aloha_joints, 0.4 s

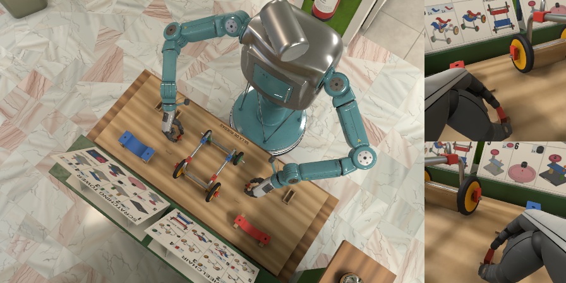R joints 47 54 -42 105 62 -48 48, 568 -212 42, 0 55 -84, 100 0 0, 17, tips 15 25 124, 16 70 125, 6 43 74. L joints 74 58 -79 107 56 -36 69, 568 176 41, 0 -54 -84, -100 0 0, 17, tips 15 -25 124, 15 -69 125, 7 -44 74. Torso joints 211. Base. Camera 989 269 1808, -26 -18 -95, -59 81 1
[1.296, 1.014, -1.378, 1.862, 0.979, -0.626, 1.202, 0.17, 0.015, -0.025, 0.124, 0.015, -0.069, 0.125, 0.007, -0.044, 0.074, 0.824, 0.949, -0.735, 1.831, 1.077, -0.830, 0.829, 0.17, 0.015, 0.025, 0.124, 0.016, 0.070, 0.125, 0.006, 0.043, 0.074, 0.211, 0.000, 0.000, 0.000]

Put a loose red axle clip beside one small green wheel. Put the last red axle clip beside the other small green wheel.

[1.297, 1.014, -1.378, 1.862, 0.979, -0.626, 1.202, 0.10, 0.015, -0.029, 0.124, 0.015, -0.063, 0.125, 0.007, -0.044, 0.074, 0.824, 0.950, -0.735, 1.831, 1.078, -0.830, 0.829, 0.09, 0.015, 0.031, 0.124, 0.016, 0.066, 0.125, 0.006, 0.043, 0.075, 0.211, 0.000, 0.000, 0.000]
